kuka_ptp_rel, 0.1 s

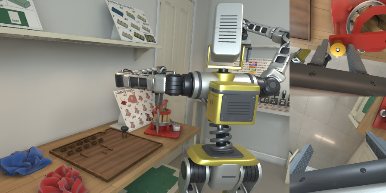R joints -22 143 53 83 -42 109 -144, 378 -244 517, 0 0 -100, 0 100 0, 110. L joints 87 55 -80 112 -89 98 106, 412 231 220, 1 0 -100, 76 -65 0, 39. Torso joints 462. Base. Camera -881 429 522, 98 -8 -20, -7 -100 4

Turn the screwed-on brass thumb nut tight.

L: GRIP(17.8)
